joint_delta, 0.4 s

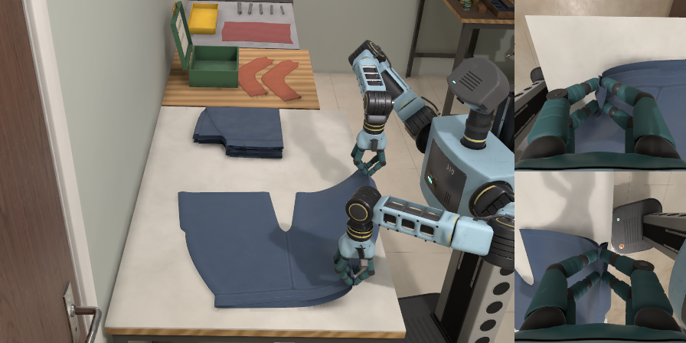R joints 140 50 -105 134 -51 87 91, 289 -136 924, 0 0 -100, -98 21 0, 0, tips 18 -10 129, 19 7 128, -19 8 129, -19 -7 129. L joints 130 50 -122 102 -66 86 32, 468 241 877, 0 0 -100, 98 -21 0, 0, tips 19 9 129, 19 -6 129, -19 -8 129, -19 7 128. Torso joints 509. Base. Camera 966 1231 1914, -20 -80 -56, -97 22 3

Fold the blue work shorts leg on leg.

R520480525400539571450499t500526484i500465471m500463470r500537470 L504467521439525534478500t500475484i500535471m500537470r500464471
